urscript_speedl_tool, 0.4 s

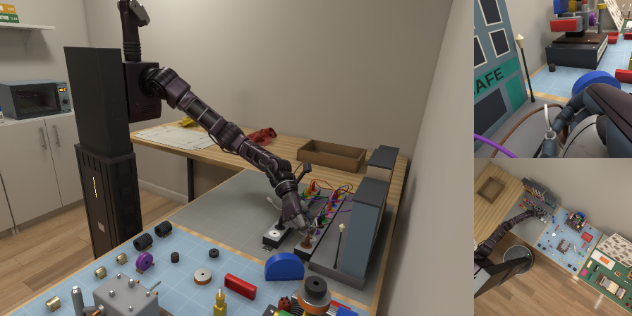R 215 435 646, 66 69 -31, -41 -2 -91, 2, tips 15 29 90, 15 50 92, 5 38 52, -8 36 47, -18 35 43. Base. Camera 490, 1 35 94, 100 -3 0

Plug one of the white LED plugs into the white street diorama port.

speedl(in_tool([-0.005, -0.001, 0.004, 0.00, 0.10, 0.04]), a=5)
rq_move(255)
set_thumb([0.000, 0.000, 0.000])
set_index([0.000, 0.000, 0.000])
set_middle([0.000, 0.000, 0.000])
set_ring([0.000, 0.000, 0.000])
set_little([0.000, 0.000, 0.000])
set_base([0.000, 0.000, 0.000])
